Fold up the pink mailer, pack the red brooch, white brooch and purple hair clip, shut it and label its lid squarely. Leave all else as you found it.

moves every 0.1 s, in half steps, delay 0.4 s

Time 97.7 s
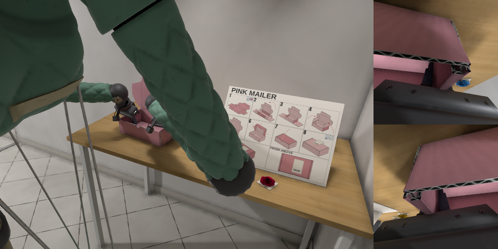C527 R487639498530587538413508549014e528588365 L436639529518588544415491551014e305575475

R504506505 L501494502510496500493e501500502
R504504505 L501492502510498500493
L501492502509498498493
L499494498508498501493
L498496497510498503494
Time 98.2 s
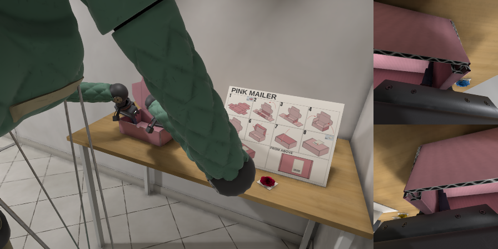C527 R487639498530588538413509549014e528589365 L436639529517588544415491551014e305575475

L499504498510498503494
R502506499501504494500 L499514498
L500520500
L499526498509498505510
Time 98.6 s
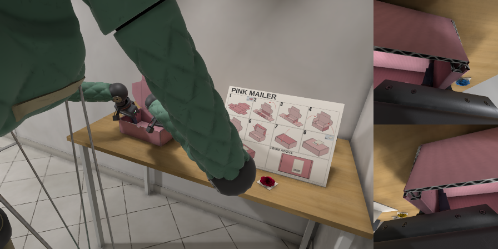C527 R488639499530587539413509548014e528589365 L436638529519588544414493551012e304574475

R502506499 L499526498
L499528498
hold
L502524499
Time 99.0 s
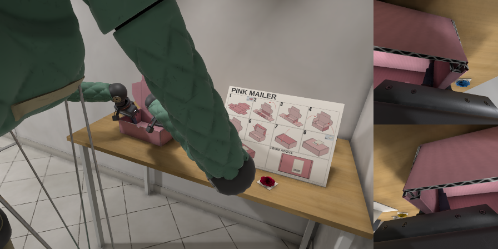C527 R488639499530587538413509549014e528588365 L436639529520588543414494551011e304574475

L502524499510498500491
hold
hold
hold
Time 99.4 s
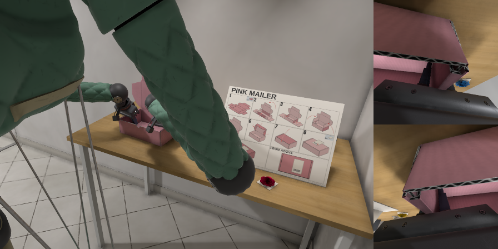C527 R488639499531587538413509549014e527588366 L436639529517588544414492551021e305574475

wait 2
R502496499503502498500 L502504499510496497500
R500488500503502498514 L502488499510496497514
R500488500503502498500 L502484499
R500490497503502498500
L500492497506498498500
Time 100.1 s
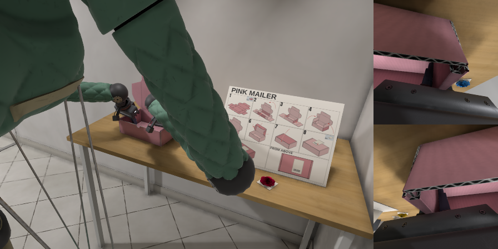C527 R488639499531587538413509549014e527588366 L436639529518588543415492552014e305574476

R499488496 L500488497
R499460498502500503500e510492510 L502460499500500497500
R500432500504500505500e517488509 L502432499498500494500
R502446499504500505500e513490507 L500444500
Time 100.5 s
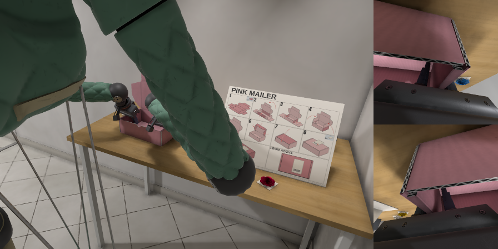C527 R488638499531587539414508550028e528589365 L436638529518587546414492550028e304575475

R499478498501500502503 L500478497499500498503
hold
hold
hold
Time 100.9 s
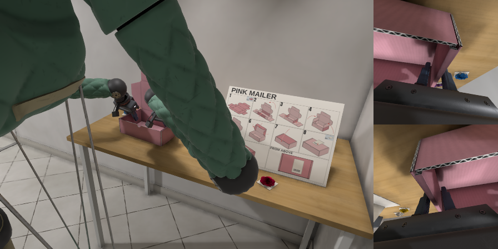C527 R487630499530586541414506550028e530587365 L436630529520586546414494550028e302573476

R500500497
hold
hold
hold
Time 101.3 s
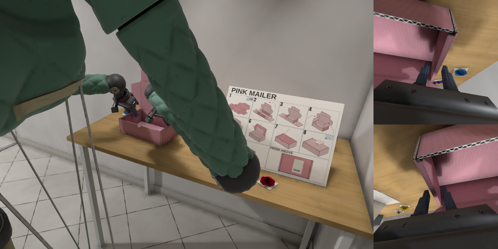C527 R487627499529586541414506550031e530587365 L436628529521587545414495550031e302572476

hold
hold
R503498498
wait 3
R504536502499500498489
R506568505496498495481
R505562504497498492500
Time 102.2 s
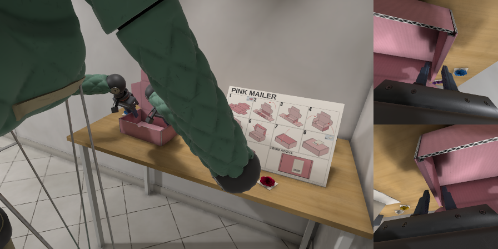C527 R488628499529586541414506550031e530587365 L436628529521587545414495550031e302572476

R501530502498498494500
R500510497
R500508497
R502512496
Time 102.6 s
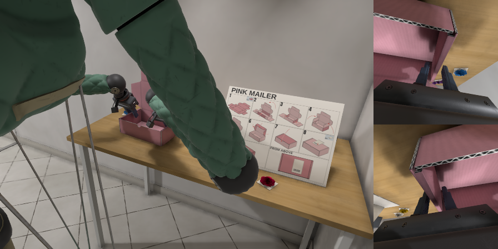C527 R488635500530587540413508550028e529588365 L436628529521587545414495550031e302572476

R502518496
R502524496
R502528496e497502510
hold
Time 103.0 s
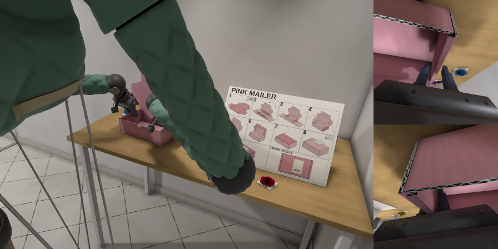C527 R489638500531586540413509549015e528588366 L436628529521587545414495550031e302572476

R503526498
hold
hold
R503504500
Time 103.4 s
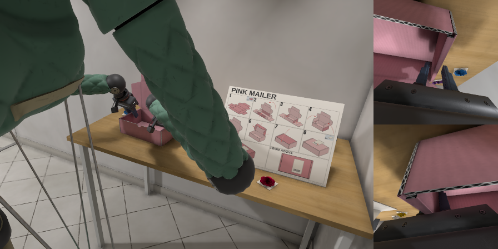C527 R488639500531587539413509549015e528588366 L436628529521587545414495550031e302572476

R503488500505500496514
R503486500
R503488498
R499492496
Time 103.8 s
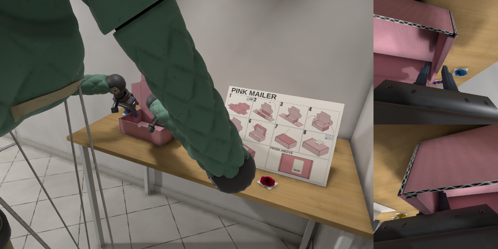C527 R488639500530588538413509548015e528588367 L436628529521587545414495550031e302572476

R499488496504500499500 L499490496
R498458497505500504500 L503460498498498494500
R499426498505502506500e516488508 L502428506495498491500e493480520
R498406501505502509500 L475416524495500494500e473460531
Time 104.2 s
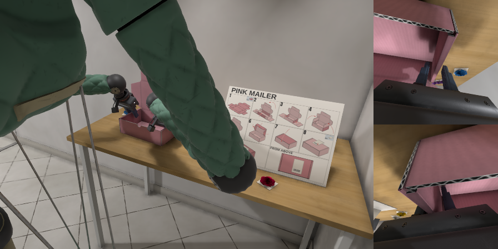C527 R489638501531587539413509548029e528588366 L436628529521587545414495550031e302572476

R503408498506500511500 L444428543496506501500
R529428472 L428444558493516508500
R557456443502500503500 L428456568490526513500
R578480425496506505500 L441464583488532517500
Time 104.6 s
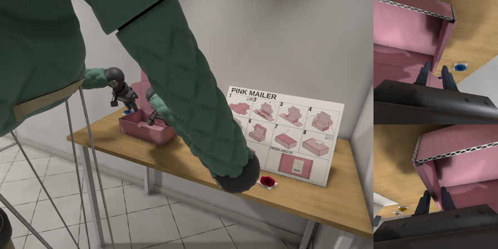C527 R488628500529586541413505549029e530587366 L436618530524586544413499549031e300571478

R583498418492514509500e549468429 L462474592488534517506
R588506415489516511500 L492482602488534517500
R587508416487516513507 L520494601489532519510
R583508418489516511500 L548504592489532519500
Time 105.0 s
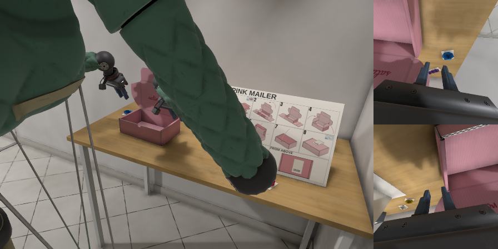C527 R496615493525587543413500550029e537583359 L422608543524590536420497561031e289557485

R585508417489518511511 L565512584488532517504
R584506413489518511500e540452431 L577520574488532517500
R584504415489516511505 L580526565489532519504
R584504415489516511500 L585532558491532517500
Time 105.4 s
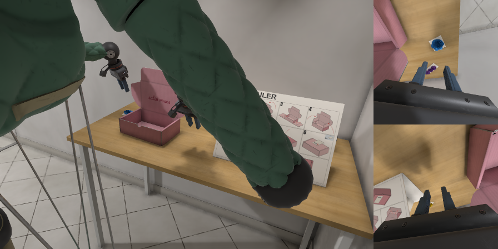C527 R513616477522592533419498559035e548576343 L421606563519596522438494578041e294547497

R587504416489516511505 L585538555491532517503
R583502418489516511500 L581548549491532517500
R584500418489516511505 L573550542489530516500
R584500418487518513500 L544534524493520510500
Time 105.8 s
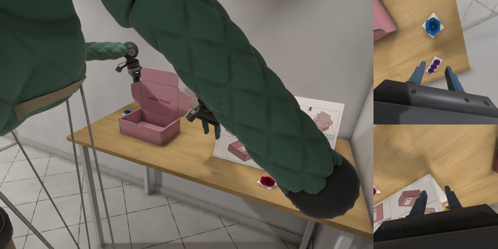C527 R531618460517596523427496568045e556566328 L437611580511599509458496591049e318546508

R582498419489518511505 L513512507
R579498422489516511500e529438462
R582500420489516511505
R584506423489516511500
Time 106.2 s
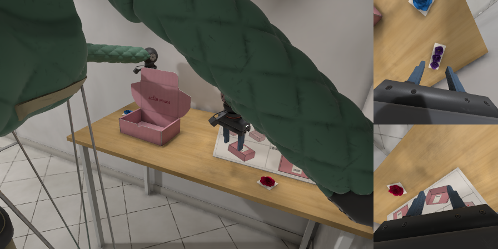C527 R549619443511598514436497577054e563553313 L453621590501600499479501598052e348544515

R575514430489514511500 L500500500
R550510454492510506500
R518504484
hold
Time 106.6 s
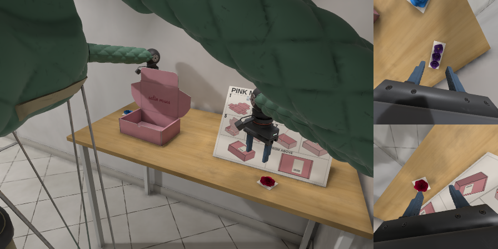C527 R567620427504600505446498584064e570538302 L453621590500600500481500598052e352544515

hold
hold
hold
R496496498 L496498498
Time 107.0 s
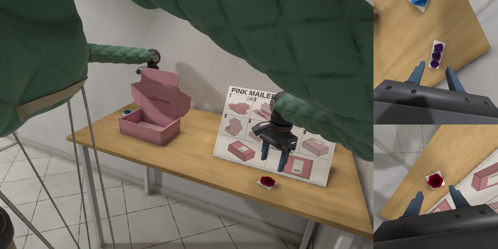C527 R576622420500600500451500587064e572531298 L454622590500600500481500598052e353544515

R496496498 L494498499
hold
hold
hold
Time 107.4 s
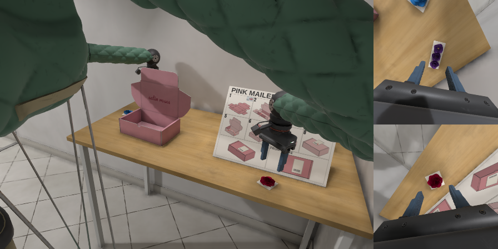C527 R575622420500600500451500587064e572531298 L454622590500600500480500598052e353544515

R498538497 L497540500e532506496
R499578496 L496580501
R496586495 L494586499
R499558498500500500492 L497558500502500499492
R497538500 L497536500
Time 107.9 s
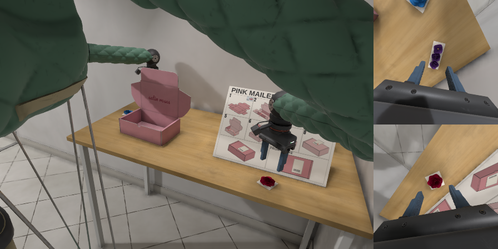C527 R575622420500600500451500587064e572531298 L453622590500600500480500598052e352544515

R497522500 L499522498
R498510497 L498508497
L498502497
hold
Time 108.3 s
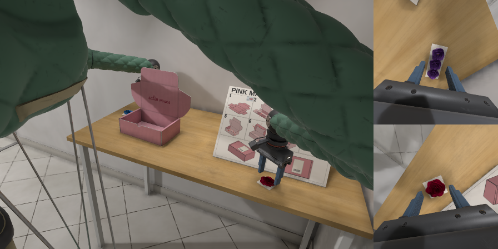C527 R575637420500600500451500587059e567540300 L453637590500600500480500598052e357548513

R498496501500500500476 L499498498500500500481
hold
L497496500
R498496497
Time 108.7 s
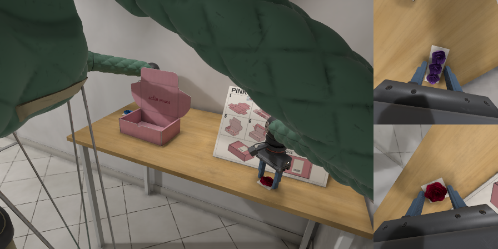C527 R575640419500600500451500587056e566542300 L453640590500600500480500598044e358549512

hold
hold
hold
hold
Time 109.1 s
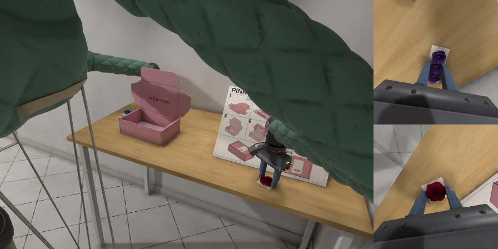C527 R575640420499600500451500587045e566542300 L453640590500600500480500598028e359549512

hold
hold
R497484500 L499486498
R492472503 L494470495
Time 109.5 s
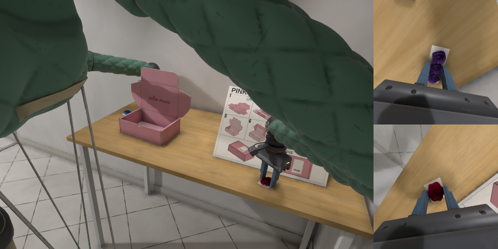C527 R575640420499600500451500587036e566542300 L453640590500600500480500598028e359549512

R465462520 L469446483500496500500
R431460538 L441428469500488500500
R407462553500494500500 L418424459500478500500
R404470556499490498500 L411430452499468498500e396492496
R405478557500488500500 L413438449499462498500
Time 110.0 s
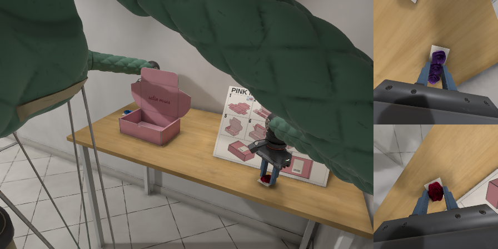C527 R575637420500600500451500587035e567541300 L452637590500600500480500598028e357549512

R407480559500488500500 L415440445498460501500
R407480559500486500500 L417444435498460501500
R407478559500488500500 L418448429497462500500
R408476558500488500500 L421462420497462500500
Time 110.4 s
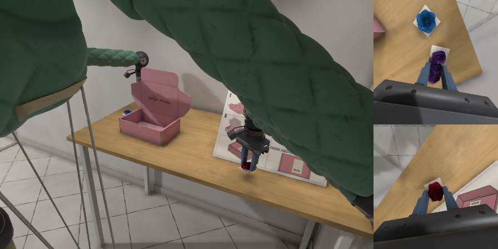C527 R557631431500600500447500585035e565548306 L437622581500600501464499593028e335547512

R405476560500488500500 L422474411500460500500e412498464
R406474562500488500500 L424486407500460500500e414498460
R411474561501488502500 L426494410497462500500
R412472563501488502500 L428498409497462500500
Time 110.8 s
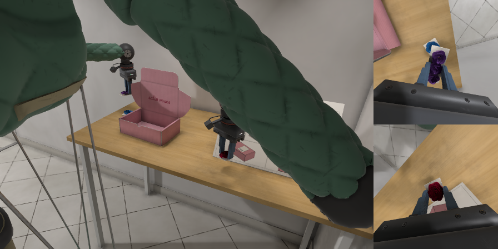C527 R538627443500600500440500580035e560559317 L421611568500600500440500580028e313546507

R410472564500486500500 L435496412498464501500
R412472565500486500500 L459496440500476500500
R413474564500488500500 L486496475
R416476567501488502500e462530602
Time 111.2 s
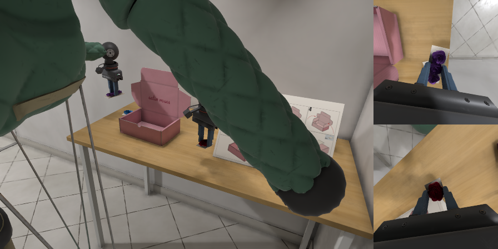C527 R519622456500600500433500574035e554569332 L405609550500600500420500560028e293545498

R418480571500488500500e462524602
R418484571500488500500
R416490567503488500500
R416498567503488500500
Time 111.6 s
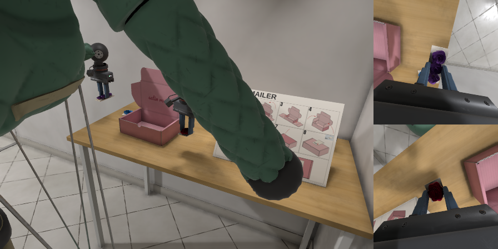C527 R500617469500600500426500568035e546577350 L398609540500600501413500548028e282544491

R415504570501488502500
R418512571500488500500
R418522568500488500500
R420528566501486502500
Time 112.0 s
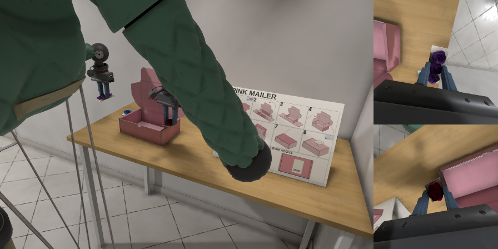C527 R483615484500600500421500561035e537582369 L398609540500600500413500548028e282544491

R422534565501488502500e442500579
R422540562502492499500e440500576
R424548558502496499500e435502570
R432562550
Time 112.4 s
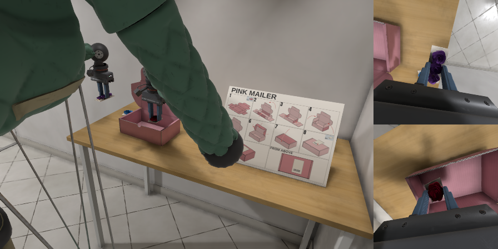C527 R465618499500600499416500554035e525585387 L398609540500600500413500549028e282544491

R448570540
R469558522
R489538506501500502525
R503516498
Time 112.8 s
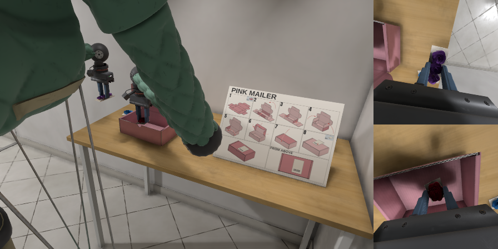C527 R449628512500600500413501549035e513586401 L398609540500600500413500549028e282545491

hold
hold
R500498497
hold
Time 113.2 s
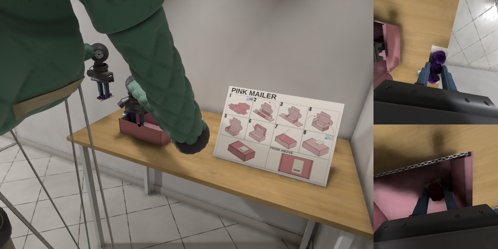C527 R443639516500600499413500549035e504587405 L398609540500600500413500549028e282545491

hold
hold
hold
hold
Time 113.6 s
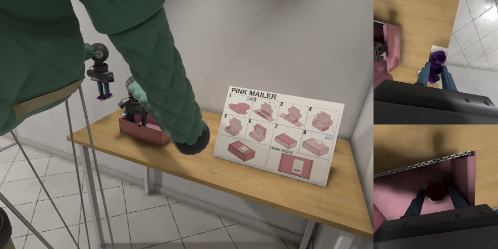C527 R444639516500600500413500549060e504587405 L398609540500600500413500549028e282545491

hold
hold
R503498498 L503498498
hold
L503496498
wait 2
R519458478
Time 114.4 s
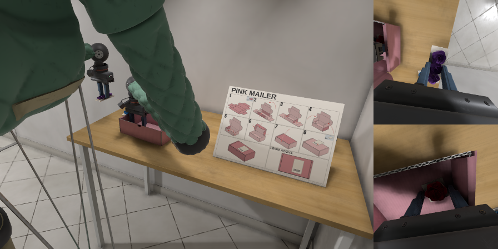C527 R444639516500600500413500549060e505587405 L399609540500600500413500549028e282545491

R538420461
R555404450 L502496496
R562408450e559484475
R566412452500504500500e559480478
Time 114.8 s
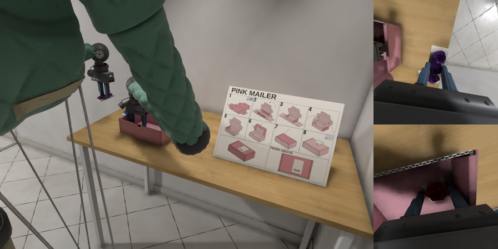C527 R444639516500600500413500549060e505587405 L399609540500600500413500549028e283545491

R570414459
R572414462500506500500e556476485
R576416467499506498500e585450495
R578418470499506498500e616420510
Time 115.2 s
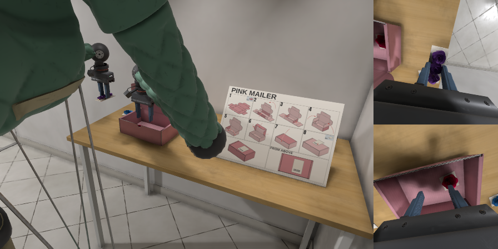C527 R455621506500600500413500549060e515586398 L399609540500600500413500549028e283545491

R586416474500506500500e634394513
R589422477498506501500e624388508
R591422481498506501500e607394501
R592424485498506501500e584412491
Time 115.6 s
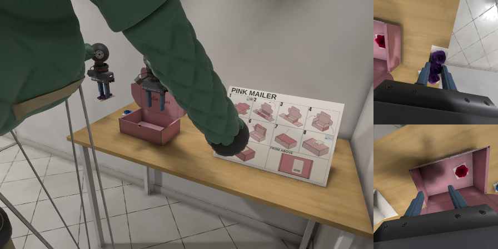C527 R470604499500600501415500553060e530580393 L399609540500600500413500549028e282545491

R594430488498506501500e579412488
R595436495500506500500e565420486
R601440500500506500500e551438481
R604450504500506500500e537456479
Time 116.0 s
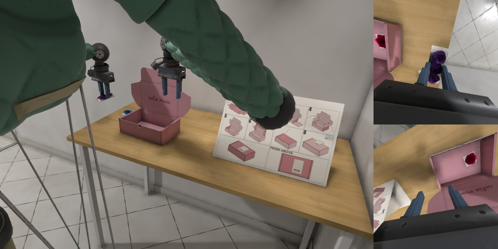C527 R488588496500600500417500556060e555558393 L399609540500600500413500549028e282544491

R609456507500506500500
R613464512500506500500
R611474516500506500500
R611486520500506500500
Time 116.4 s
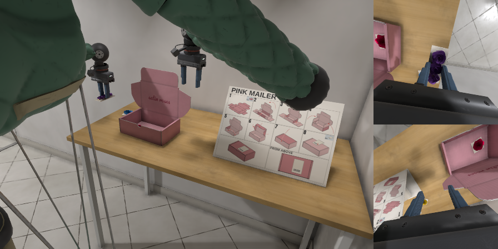C527 R508576496500600500420500560060e570542388 L399609540500600500413500549028e282544491

R611498523500506500500
R612510528500506500500
R608520528502506499503
R604532531502506499500
